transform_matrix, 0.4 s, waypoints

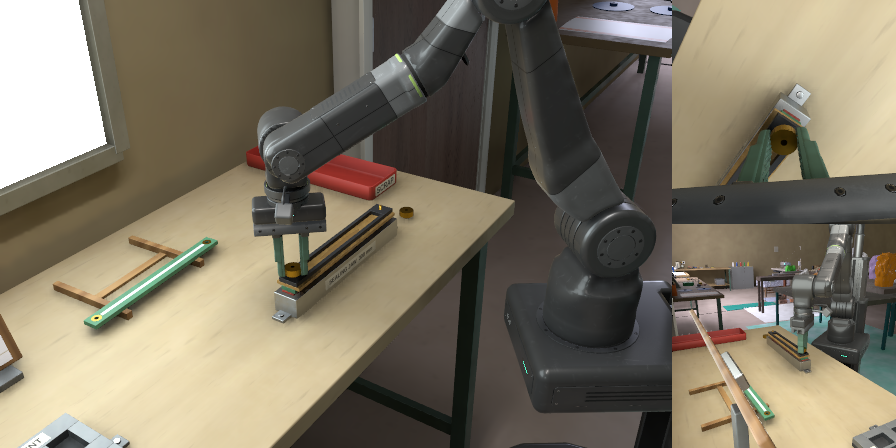R 548 -2 80, 0 0 -100, 100 10 0, 25. Base. Camera 458 975 705, 2 -87 -49, -100 0 -3
matrix: -0.099 0.995 0.000 0.548 0.995 0.099 0.000 -0.002 0.000 0.000 -1.000 0.080; gripper: 0.025
base: 0.000 0.000 0.000

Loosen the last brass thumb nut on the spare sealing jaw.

matrix: -0.845 0.535 -0.001 0.548 0.535 0.845 0.000 -0.002 0.001 -0.001 -1.000 0.080; gripper: 0.000
